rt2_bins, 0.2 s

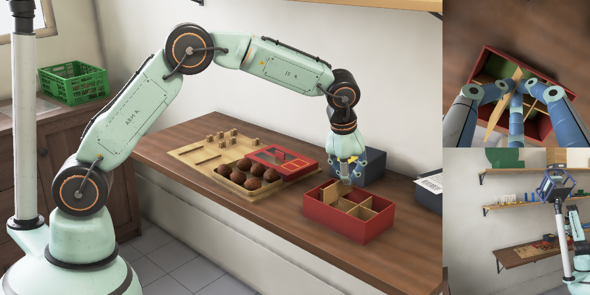R 507 -317 98, 22 2 -98, -3 -100 -2, 0, tips 0 -11 146, 6 3 146, -6 4 145. Base. Camera -412 -925 675, 59 70 -41, 75 -66 -5

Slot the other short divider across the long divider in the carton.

0 128 128 124 128 130 128 255 128 128 128 128 128 128 128 128 128 128 128 128
